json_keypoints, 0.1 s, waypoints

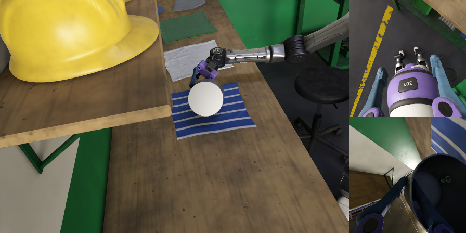R 480 -757 132, 99 14 -1, -12 78 -62, 2. L 373 -55 303, 0 0 -100, 0 -100 0, 100. Camera 1193 -126 812, -51 -56 -65, -63 76 -16
{"right": {"points": [361.2, -773.7, 133.5, 481.3, -765.6, 138.5, 478.7, -748.6, 125.0]}, "left": {"points": [373.0, -55.2, 422.8, 373.0, -115.2, 302.8, 372.9, 4.8, 302.8]}}

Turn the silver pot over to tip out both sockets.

{"right": {"points": [354.9, -777.9, 125.9, 474.5, -769.5, 137.3, 472.8, -753.4, 125.5]}, "left": {"points": [372.8, -54.9, 422.9, 372.8, -115.0, 302.9, 372.7, 5.0, 302.9]}}
